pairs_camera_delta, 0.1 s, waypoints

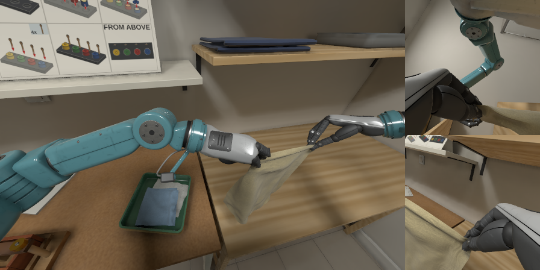R 329 31 400, -52 72 45, -45 -69 57, 0, tips 16 44 125, 22 52 126, 7 49 126. L 118 60 305, 66 36 66, -73 9 67, 0, tips 14 -42 125, 21 -50 126, 4 -49 124. Base. Head -12 38. Camera 592, 0 -79 -62

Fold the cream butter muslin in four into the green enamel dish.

R: position x=+15 y=+1 z=-10 rotation rx=+2.5 ry=+2.9 rz=-1.9 thumb thumb_x=+3 thumb_y=+34 thumb_z=-16 index index_x=-4 index_y=-23 index_z=-12 middle middle_x=-3 middle_y=-12 middle_z=-6 | L: position x=+8 y=+16 z=+3 rotation rx=+10.3 ry=+3.7 rz=+5.0 thumb thumb_x=+6 thumb_y=-33 thumb_z=-16 index index_x=-3 index_y=+22 index_z=-11 middle middle_x=+1 middle_y=+10 middle_z=-5 | base forward=+0 left=+0 turn_left=+0.0 | head pan=-0.2 tilt=+0.0
